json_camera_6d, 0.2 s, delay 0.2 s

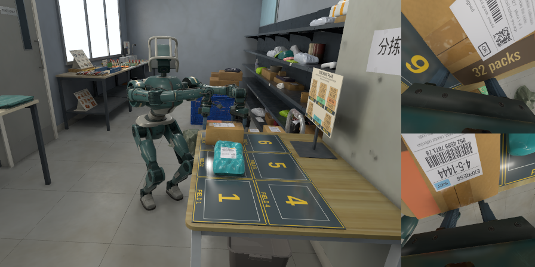R 23 -40 1575, -9 98 17, -3 16 -99, 45. L 238 -48 1642, 1 93 37, -71 -25 66, 73. Base. Camera 1307, 3 -94 -34
{"right": {"position": [0.023, -0.040, 1.575], "rotation": [0.996, 0.092, -0.015, -0.030, 0.165, -0.986], "gripper": 0.045}, "left": {"position": [0.238, -0.048, 1.642], "rotation": [-0.706, 0.266, -0.657, -0.709, -0.255, 0.658], "gripper": 0.073}, "base": [0.000, 0.000, 0.000]}

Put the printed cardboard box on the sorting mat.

{"right": {"position": [0.029, -0.037, 1.579], "rotation": [0.997, 0.075, -0.014, -0.026, 0.167, -0.986], "gripper": 0.044}, "left": {"position": [0.227, -0.043, 1.639], "rotation": [-0.730, 0.249, -0.636, -0.683, -0.265, 0.681], "gripper": 0.068}, "base": [0.000, 0.000, 0.000]}
